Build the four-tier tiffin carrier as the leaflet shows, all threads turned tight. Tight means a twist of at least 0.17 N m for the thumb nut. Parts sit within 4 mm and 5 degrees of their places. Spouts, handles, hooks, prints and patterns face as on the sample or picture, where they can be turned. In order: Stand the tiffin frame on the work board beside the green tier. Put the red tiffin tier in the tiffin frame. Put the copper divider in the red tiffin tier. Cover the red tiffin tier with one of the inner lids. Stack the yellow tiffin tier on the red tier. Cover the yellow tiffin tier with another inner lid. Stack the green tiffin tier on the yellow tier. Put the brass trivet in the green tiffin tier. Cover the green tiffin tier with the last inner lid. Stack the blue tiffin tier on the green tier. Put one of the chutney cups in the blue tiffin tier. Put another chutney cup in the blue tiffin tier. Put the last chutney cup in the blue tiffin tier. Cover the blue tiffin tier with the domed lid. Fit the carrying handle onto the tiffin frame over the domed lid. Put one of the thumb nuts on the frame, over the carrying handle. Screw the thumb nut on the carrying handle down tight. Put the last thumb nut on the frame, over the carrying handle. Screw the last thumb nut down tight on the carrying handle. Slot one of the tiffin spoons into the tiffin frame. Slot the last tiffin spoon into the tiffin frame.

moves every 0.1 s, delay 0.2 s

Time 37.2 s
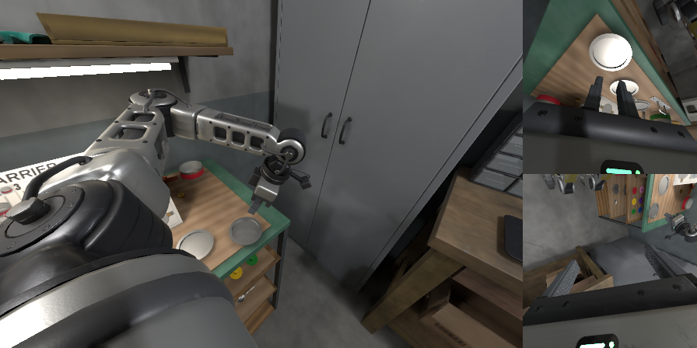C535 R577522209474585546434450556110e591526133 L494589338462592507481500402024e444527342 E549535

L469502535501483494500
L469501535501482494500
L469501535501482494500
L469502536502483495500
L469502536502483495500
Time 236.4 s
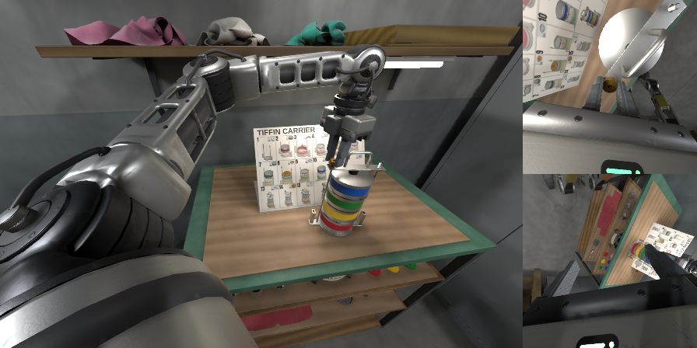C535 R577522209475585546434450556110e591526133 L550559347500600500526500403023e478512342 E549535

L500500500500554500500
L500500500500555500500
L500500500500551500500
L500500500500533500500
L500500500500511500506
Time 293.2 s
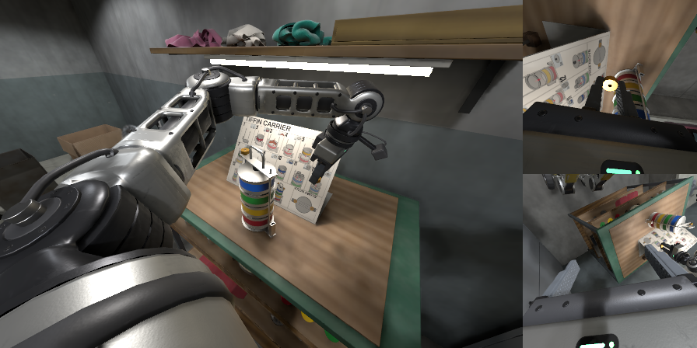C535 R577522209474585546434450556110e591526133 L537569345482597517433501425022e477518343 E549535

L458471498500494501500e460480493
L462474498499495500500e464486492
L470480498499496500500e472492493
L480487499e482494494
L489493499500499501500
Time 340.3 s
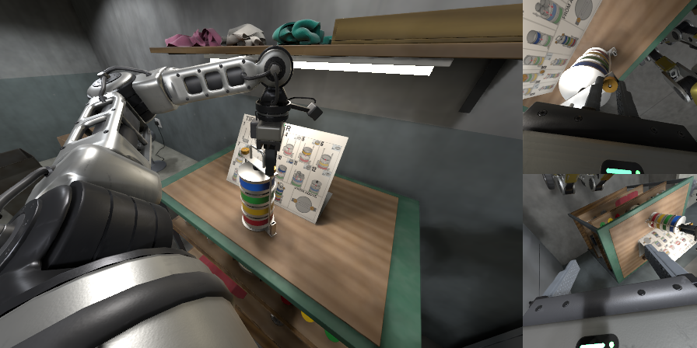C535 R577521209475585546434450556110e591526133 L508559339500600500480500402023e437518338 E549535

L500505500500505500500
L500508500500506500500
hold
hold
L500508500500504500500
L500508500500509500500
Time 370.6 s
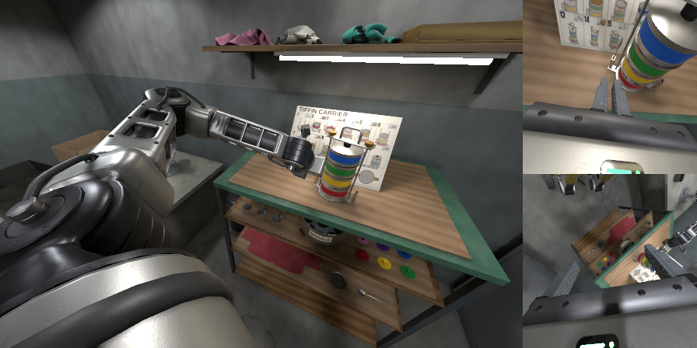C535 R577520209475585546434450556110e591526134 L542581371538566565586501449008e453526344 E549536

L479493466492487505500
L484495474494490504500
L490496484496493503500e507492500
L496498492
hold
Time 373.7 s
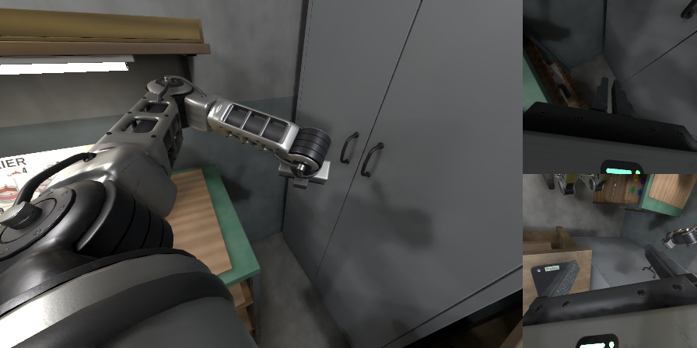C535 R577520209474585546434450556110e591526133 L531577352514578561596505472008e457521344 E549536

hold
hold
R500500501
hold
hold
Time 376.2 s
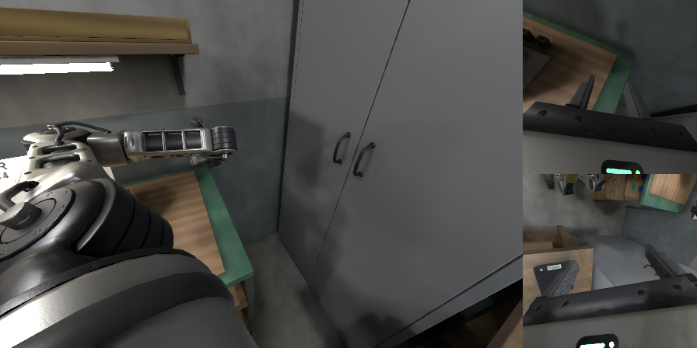C535 R577520209474585546434450556110e591526134 L447576381444559558575506566050e412537321 E549535

L449500506503483504500e494496493
L449501502502483504500e494491494
L450501499502482504500e495488496
L450501496501482504500e497490498
L451501493501482504500e497492498
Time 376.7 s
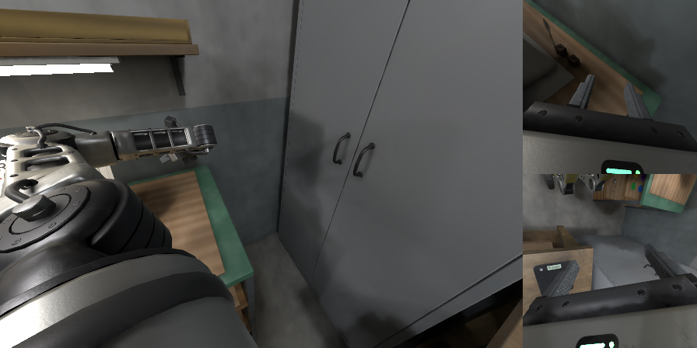C535 R577521209475585546434450556110e591526134 L418576386423551538548507588050e408535317 E549535

Re500500500 L454502491501482504500e500491500
L457503490501483504500
L459503489501483505500
L461503487500482505500
L463503487500482505500
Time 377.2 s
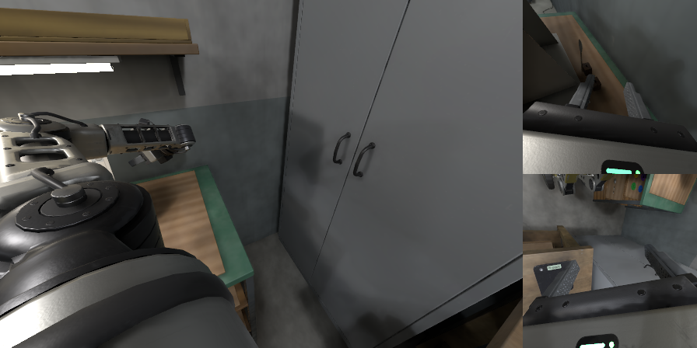C535 R577521209475585546434450556110e591526134 L391577382411544510514508599050e407531316 E549535

L465504486500483504500
L466505485499483504500
L468505486499483504500
L471504487499484504500
L475503488499486504500
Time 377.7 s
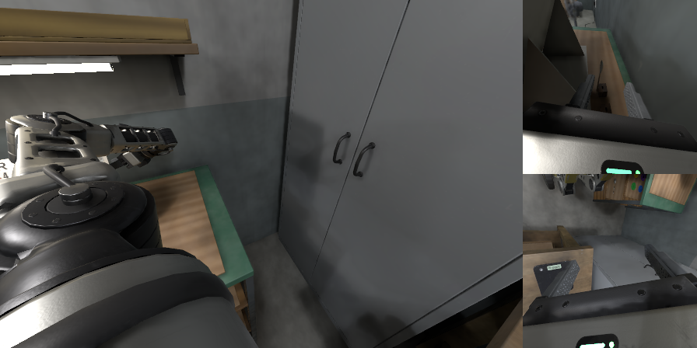C535 R577521209475585546434450556110e591526134 L370579374409536478479508598050e411531321 E549535

L482502492499490503500
L490501496500494501500
L496500498
L499500499500500500500
hold
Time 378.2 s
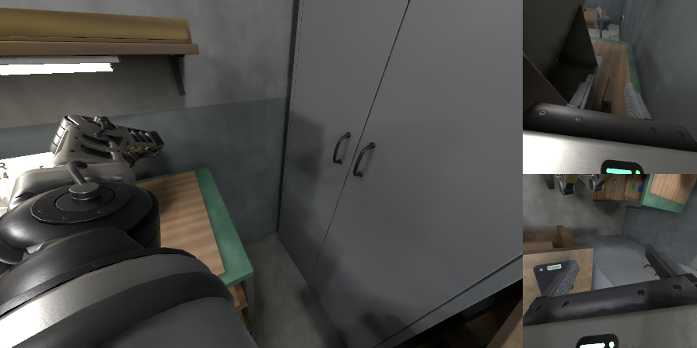C535 R577520209475585546434450556110e591526134 L358581369415530457457507590050e419535328 E549535

hold
L498505500500500500474
L495511498
L491517497
L488521495
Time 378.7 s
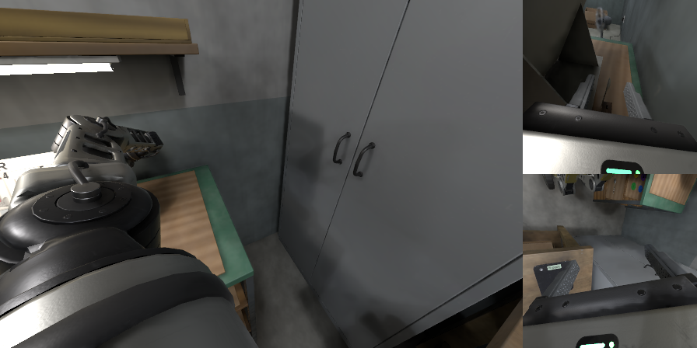C535 R577521209475585546434450556110e591526134 L358582369415530457457507590045e419535329 E549535

L486518493
L484511492
L487506494
L492504496
L497502498
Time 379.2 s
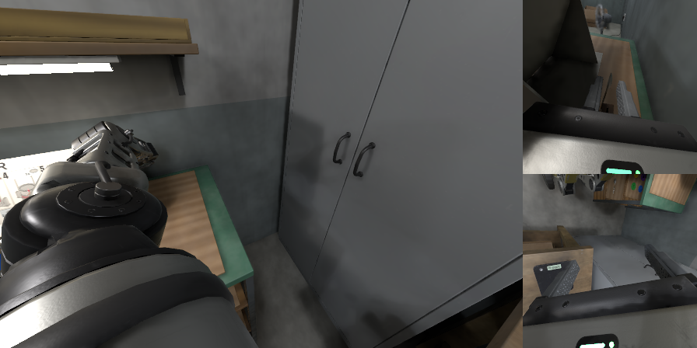C535 R577520209475585546434450556110e591526134 L351590366415530457457507590024e423539331 E549535

hold
hold
hold
L499500500500499500476
hold
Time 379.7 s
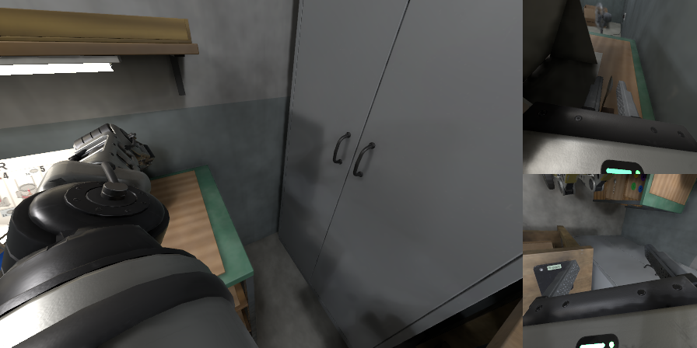C535 R577521209475585546434450556110e591526134 L349591365415530457457507590024e423540331 E549535

hold
hold
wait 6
L502492500
L505482502500501499500
L514476506501504498500
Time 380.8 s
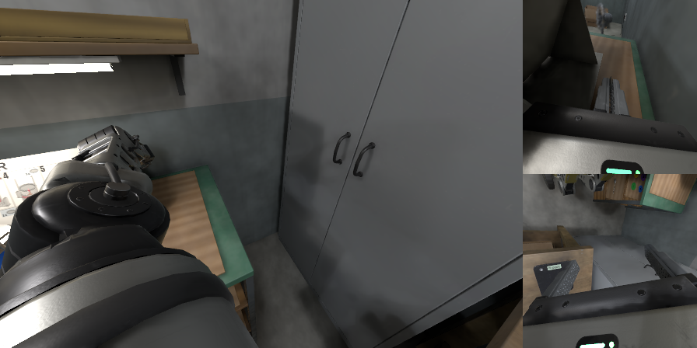C535 R577521209475585546434450556110e591526134 L348591365415530456456507590004e424541332 E549535

L524475511501508497500
L533479516502513496500
L539484520502516494500
L543486521502517494500
L545488521501517494500
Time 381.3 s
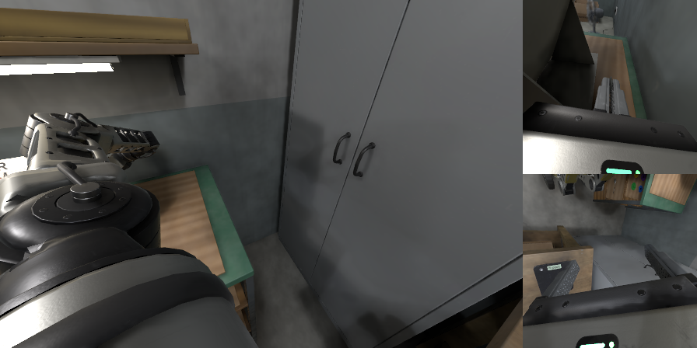C535 R577521209475585546434450556110e591526134 L359580369412536468468507594004e412531321 E549535

L546489520501518494500
L547491520501518494500
L549492519501518495500
L551493518500518496500
L552495517500518498500
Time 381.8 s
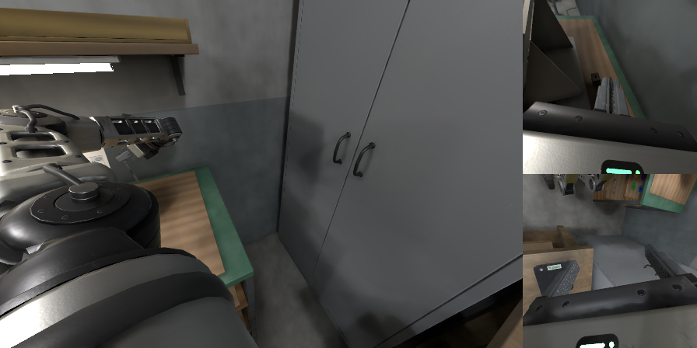C535 R577521209475585546434450556110e591526134 L384573380412547499502506600004e407528316 E549535

L553496516501519499500
L555497515501519499500
L555497514501518499500
L555498514501518499500
L555498514501518499500
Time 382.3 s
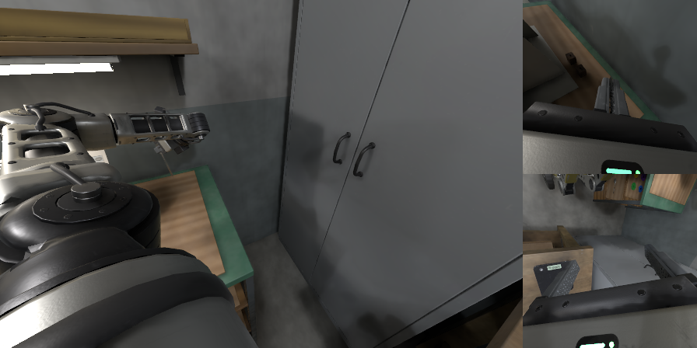C535 R577521209475585546434450556110e591526134 L414570389419551530538504593004e411528320 E549535

L556498513501518499500
L556497513501519499500
L557497514501519499500
L557497513501518499500
L557497511501518499500
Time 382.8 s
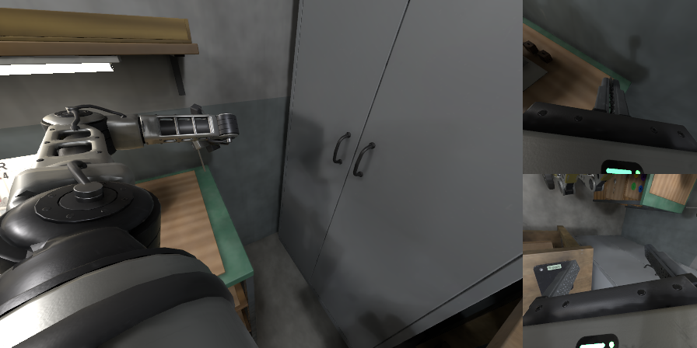C535 R577521209475585546434450556110e591526134 L445569397436551557567502574004e419531328 E549535

L557496509501519499500
L557494504502519499500
L556493496502519499500e516501510
L554491487502518500500
L551489480502518501500
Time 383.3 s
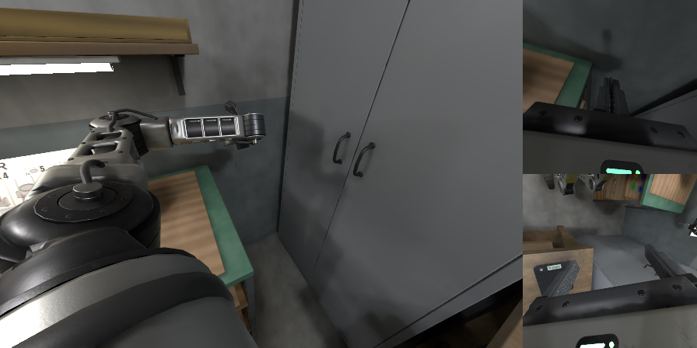C535 R577521209475585546434450556110e591526134 L477567401461551577589499546004e430536336 E549535

L548488474502517501500
L545487470502516500500
L544486467502515500500
L543486466502515500500e520497508
L543487466502515501500e523497508
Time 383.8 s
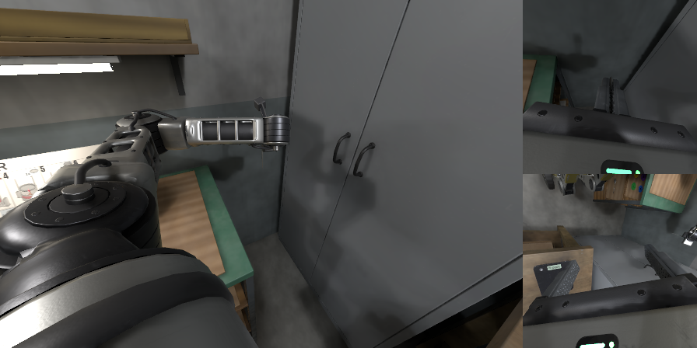C535 R577521209475585546434450556110e591526134 L505561389489547588599499514004e439536340 E549535

L543487466503515500500
L544487465503516500500
L544486465502516500500
L544486466502515499500e534496504
L543487466503515499500e533486503
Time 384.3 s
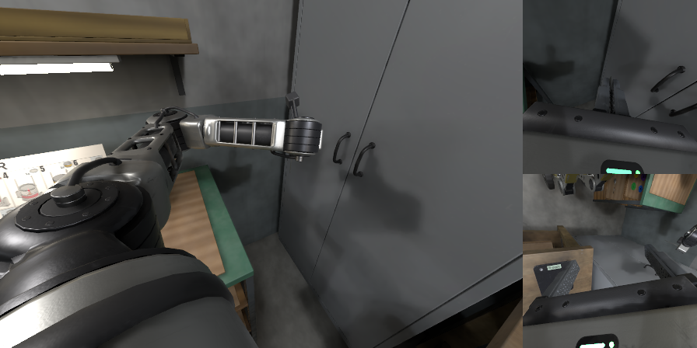C535 R577520209475585546434450556110e591526134 L529553370515543589599499484004e453536344 E549535

L540488467503514499500e528478501
L534489471502513500500e524482500
L524492480501509500500
L515496489500505500500
L507498495
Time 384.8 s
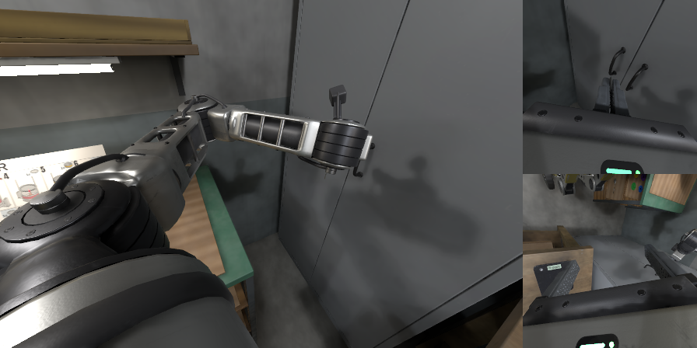C535 R577521209475585546434450556110e591526134 L552546351539538584591500458004e470529346 E549535

L501499498500501499500
hold
hold
L500500501
hold
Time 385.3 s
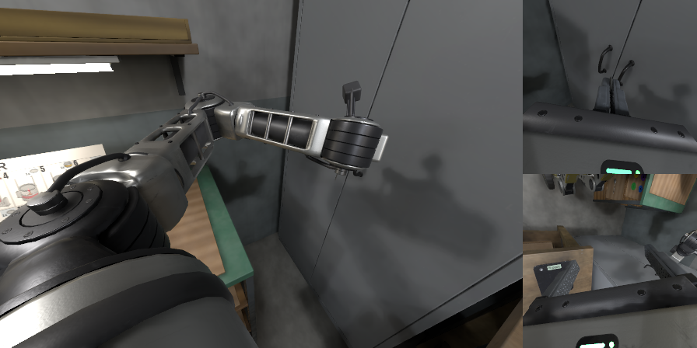C535 R577521209475585546434450556110e591526134 L556544348544538582588499453004e473529345 E549535

B498500502
B492500509
B485500518
B477499527
B469499536
B462499544
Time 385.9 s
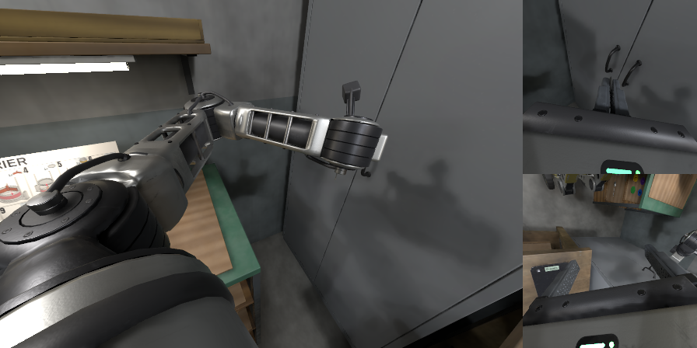C535 R577521209474585546434450556110e591526133 L555544348543538582588499453004e475529346 E549535

R499500500 L498499500 B456498552
L498500500 B450497558
B445497564
L499499499 B442496569
R499499500 B438496574
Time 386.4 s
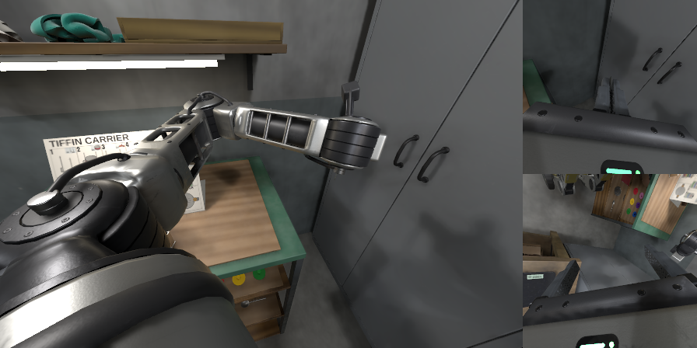C535 R577521209474585546434450556110e591526133 L555545348544538582588499453004e478529348 E549536

B436495576
B434495578
B433495579
L500500499500499501500 B434495579
B435495577
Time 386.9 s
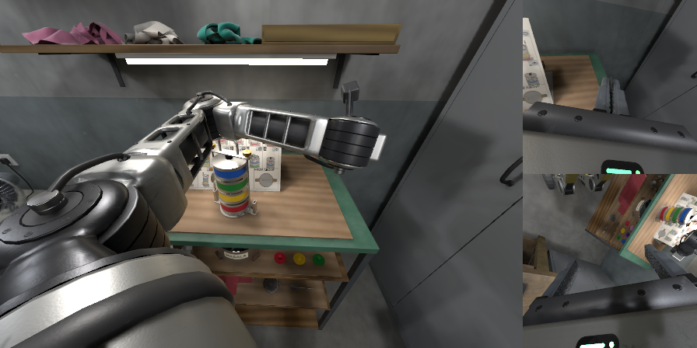C535 R577520210474585546434450556110e591525133 L555544348544538582588499453004e479529348 E549535

L501500500 B437496574
B440496570
B445496566
B449497561
L502500500500500500500 B455498554
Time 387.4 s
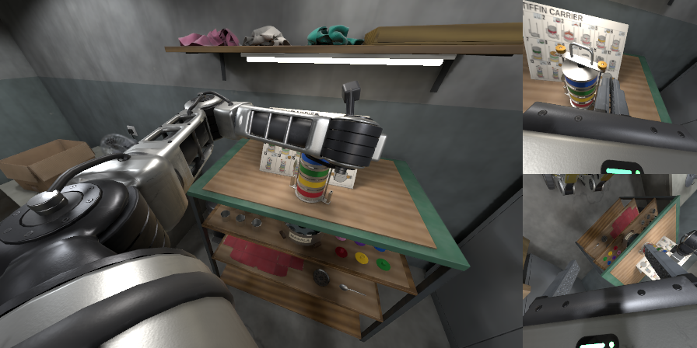C535 R577520210475585546434450556110e591526133 L555544348543538582589500454004e479529348 E549535

L501500500 B461498546
B468499538
R502501499 B475500530
L501501500 B482500521
L502501500 B490500512
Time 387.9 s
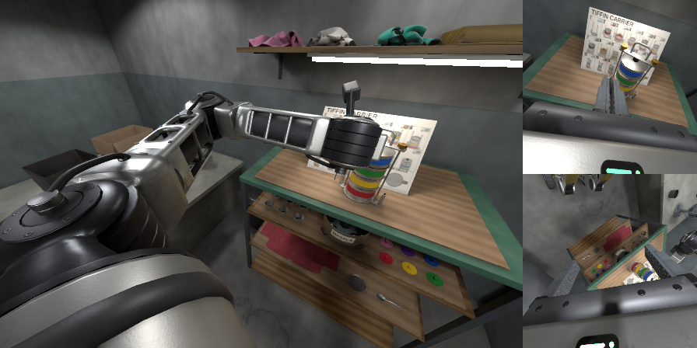C535 R577520210475585546434450556110e591526134 L555544348543538582589500454004e476529347 E549535

hold
hold
hold
hold
hold
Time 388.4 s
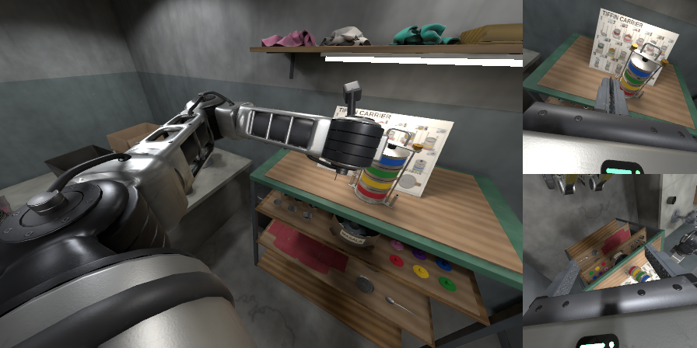C535 R577521209474585546434450556110e591526133 L555545348543538582589500454004e473529345 E549535

hold
hold
R500503500 L500503500
R500509500e500509500 L500509500e500509500
R500516500e501517501 L500516500e500517500
R500521500e500522500 L500521500e500522500
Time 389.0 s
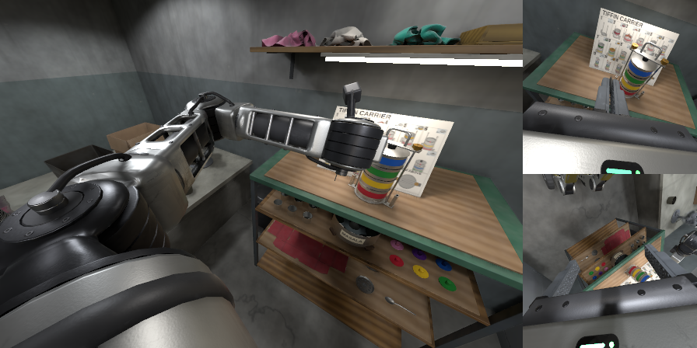C535 R577521209475585546434450556110e591526134 L556545348543538582589500454004e474528345 E549535

R500525500e499524498 L500525500e500523500
R500525500e499523498 L500525500e500523500
R500522500e499521499 L500522500e500521500
R500519500e500519500 L500519500e500519500
R500519500e500519500 L500519500e500519500
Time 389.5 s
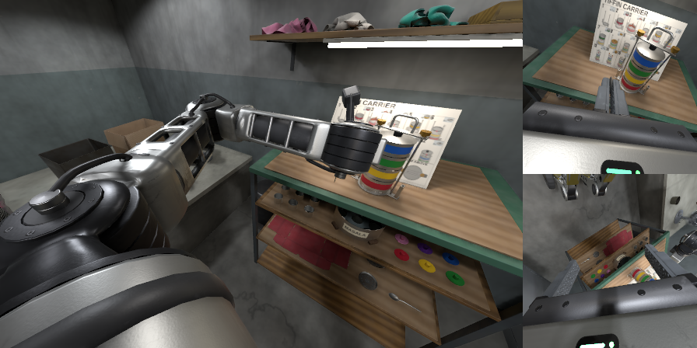C535 R577522209474585546434450556110e590526133 L556546348543538582589500454004e474528345 E549535

R500518500e500519500 L500519500e500519500
R500518500e501518501 L500518500e500518500
R500519500e501519501 L500519500e500519500
R500520500e500520500 L500520500e500521500
R500518500e500519500 L500518500e500519500
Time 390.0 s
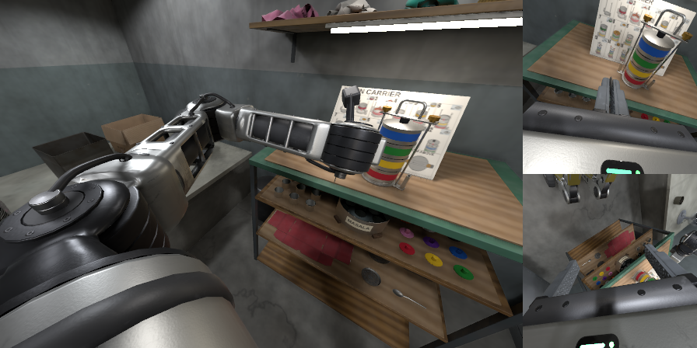C535 R577522209475585546434450556110e590526133 L556546348543538582589500454004e474528345 E549535

R500513500e502515502 L500513500e500516500
R500506500
R500501500
hold
hold
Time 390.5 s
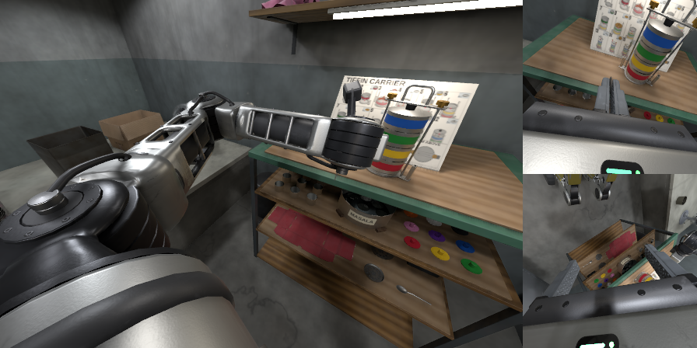C535 R577521209474585546434450556110e591526134 L556544348543538582589500454004e474529345 E549536

L500501500
L501501500
L508500501500502500500
L517500502501505500500
L532500504501509499500
L545500506502513499500
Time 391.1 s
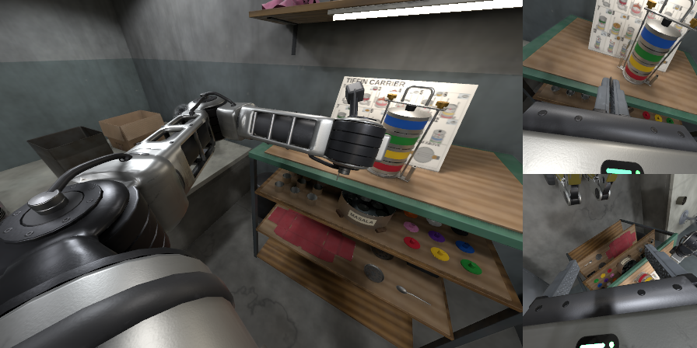C535 R577521209475585546434450556110e591526134 L558545348545538581588500452004e474529345 E549535

L552499507502514499500
L554499507502515498500
L554499507502516498500e518501496
L553499507502515498500e520500495
L551499508502513498500e524500493
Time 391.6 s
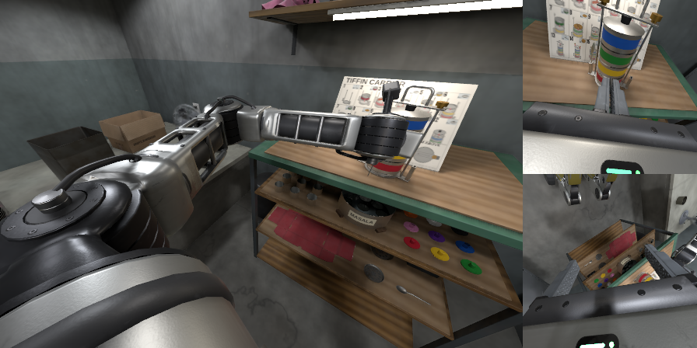C535 R577521209475585546434450556110e591526134 L584545352564534569573500432004e483530344 E549535

L549499510501511498500
L546499513501509499500
L543500516501506499500
L538500517500503499500
L533501517
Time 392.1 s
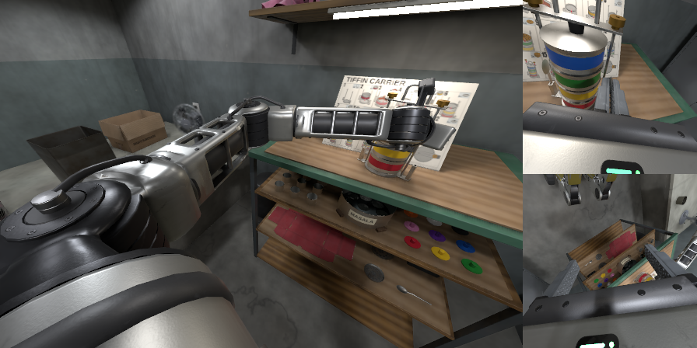C535 R577520209475585546434450556110e591525134 L611544357577531555558500419004e496530339 E549535

L524501513
L515500508
L507500504
hold
L500500501
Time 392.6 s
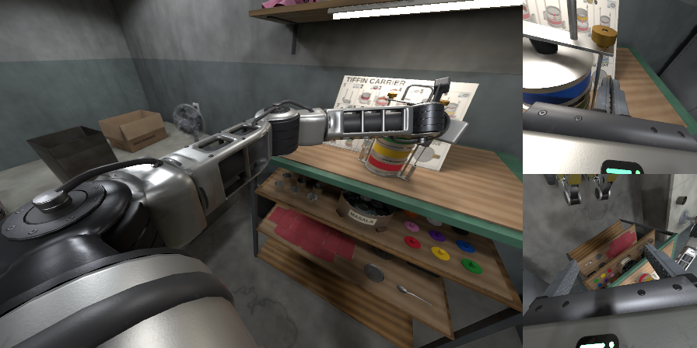C535 R577520209475585546434450556110e591525134 L625544364578531554557500418004e510531332 E549535

hold
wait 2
L501500501500499499500
L501501502500498499500
L501502503499498499500
L501503502
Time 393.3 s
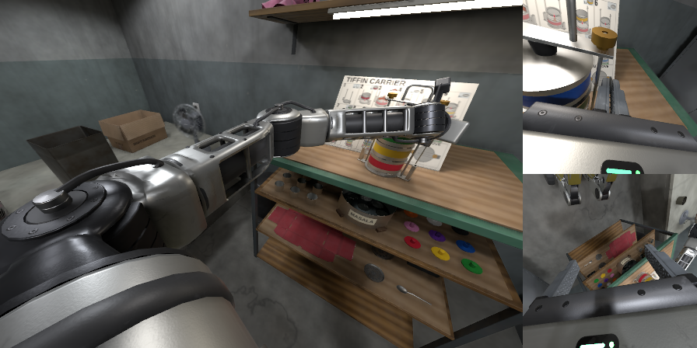C535 R577520209475585546434450556110e591526134 L626544365578530555558499418004e511531331 E549535

L501505500e501500500
L501505500e500500500
L500505500e500501500
L500506500
L500505500
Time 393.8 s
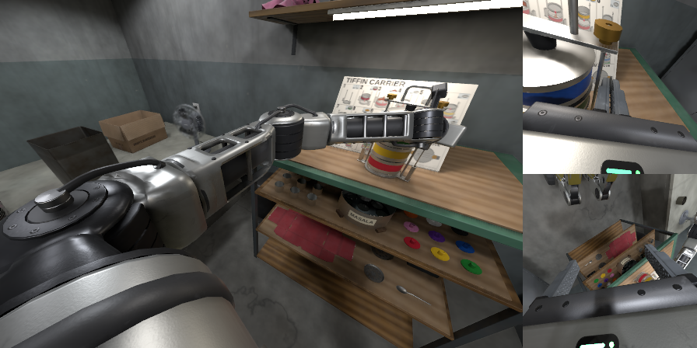C535 R577521209475585546434450556110e591526134 L626547365578530555559498419004e511532331 E549535

L500506500
L500506500
L500506500
L500506500
L500505500
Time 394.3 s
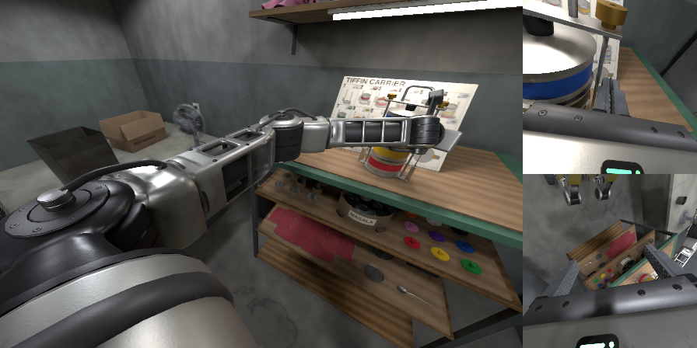C535 R577521209474585546434450556110e591526134 L626550365578530555559498419004e511534331 E549535

L500505500
L500505500
L500506500
L500506500
L500506500
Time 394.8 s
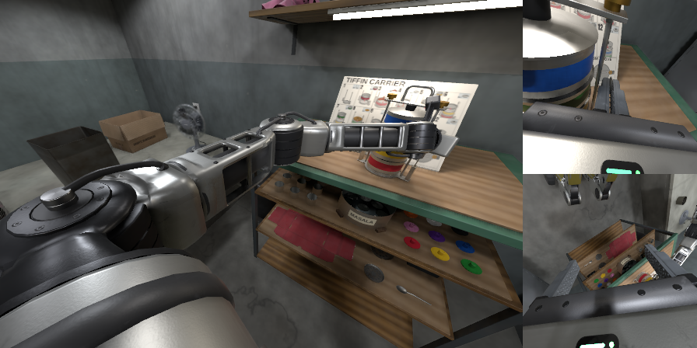C535 R577521209475585546434450556110e591526134 L626553365578530555559498419004e511535330 E549535

L500505500
L500505500
L500505500
L500506500
L500506500
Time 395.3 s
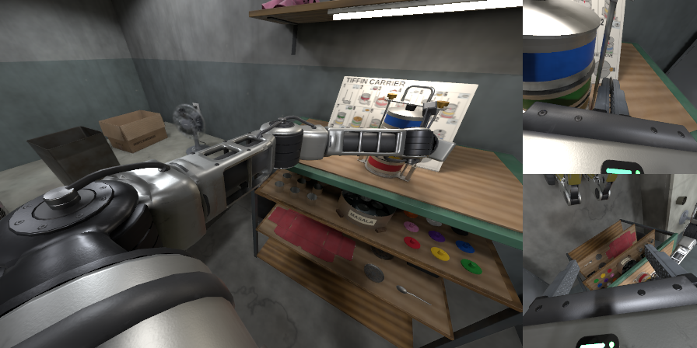C535 R577521209475585546434450556110e591526134 L626556365578530555559498419004e511537330 E549535

L500505500
L500505500
L500505500
L500504500
hold
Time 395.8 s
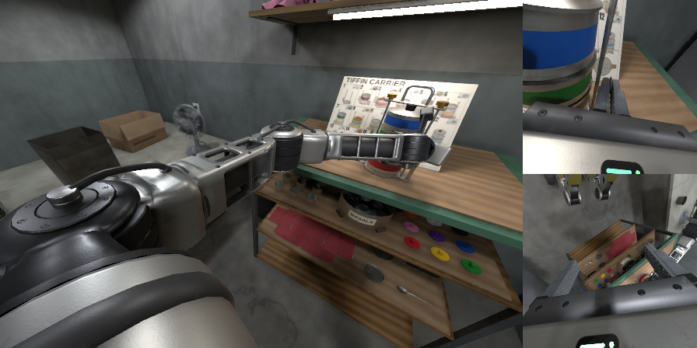C535 R577521209475585546434450556110e591526134 L626559365578530555559498419004e511539330 E549535

hold
L500501500500500500500
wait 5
L501501501500500500510
L501501501500500500506
hold
L500499500
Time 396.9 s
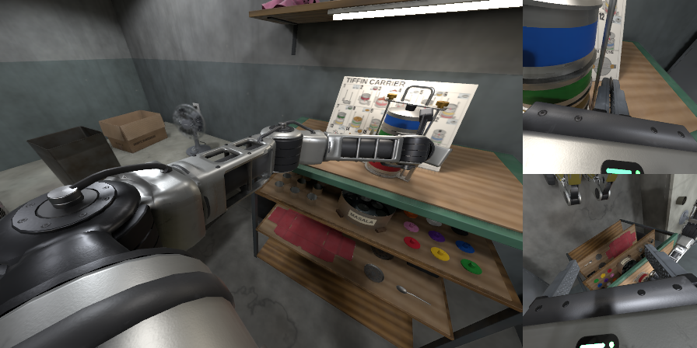C535 R577521209475585546434450556110e591526134 L626559365578530556559498419006e512539330 E549535

L499499499
L495497496
L489495492
L479491485500499500500
L470487479499498501540
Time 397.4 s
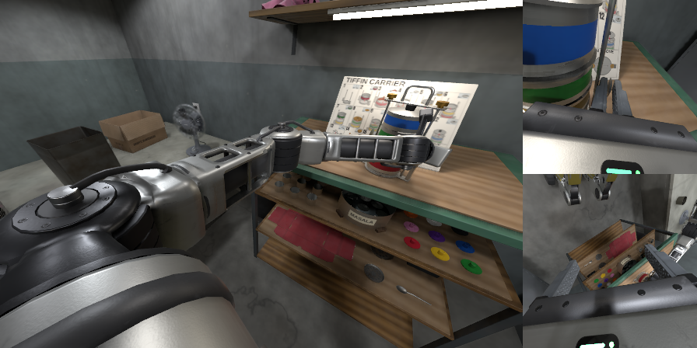C535 R577521209474585546434450556110e591526134 L625559365578530556559498419010e510539331 E549535

L465484476499497502540
L464482475499495502540e477490512
L464482475499494502521e482488509
L464483475499494503500e485488507
L468484478498495503500e489488505
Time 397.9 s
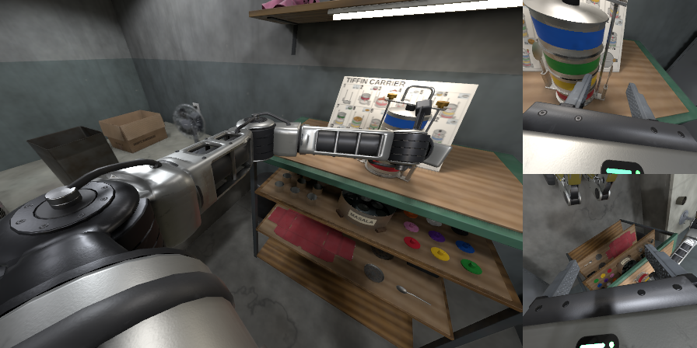C535 R577521209474585546434450556110e591526134 L609552354574532559563498422058e498537338 E549535

L473486482499495502500
L481491488499496501500
L488495492499498501500
L495497496
L499499499
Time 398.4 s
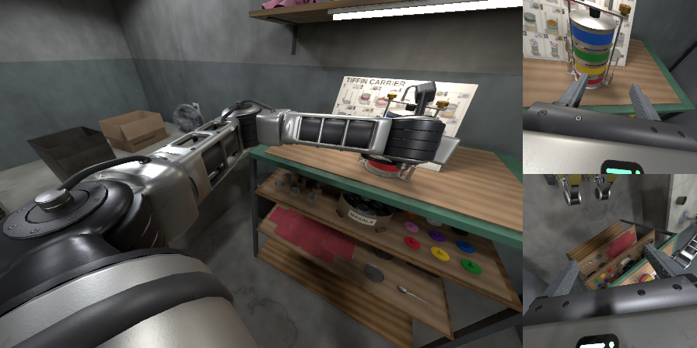C535 R577521209474585546434450556110e591526134 L593544343568535565569499428070e492532341 E549535

hold
hold
hold
hold
hold
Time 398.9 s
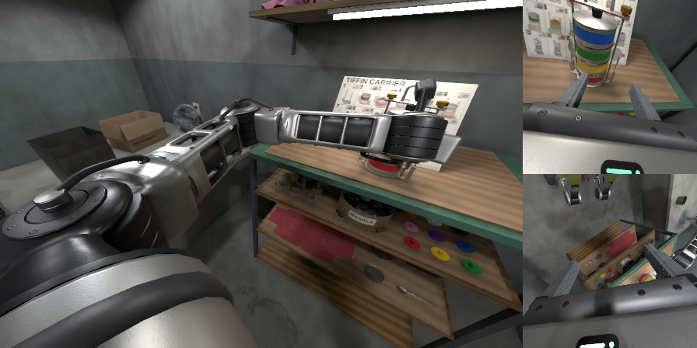C535 R577521209475585546434450556110e591526134 L591543342567536565570499428070e492531341 E549535

hold
hold
hold
hold
hold
